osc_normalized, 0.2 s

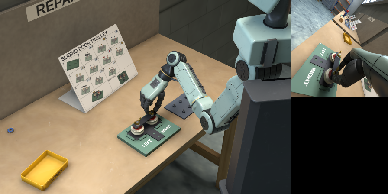R 523 257 102, 11 5 -99, -43 90 0, 10, tips 25 36 149, 20 78 151, 7 52 89, -13 48 79. Base. Camera -1002 543 1390, 78 -13 -62, -16 -99 1

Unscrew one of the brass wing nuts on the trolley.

[-0.007, -0.003, 0.001, 0.025, -0.019, 0.184, 0.87, -0.014, 0.002, 0.001, -0.005, -0.011, -0.003, 0.000, 0.000, 0.000, 0.000, 0.000, 0.000, 0.000, 0.000, 0.000]
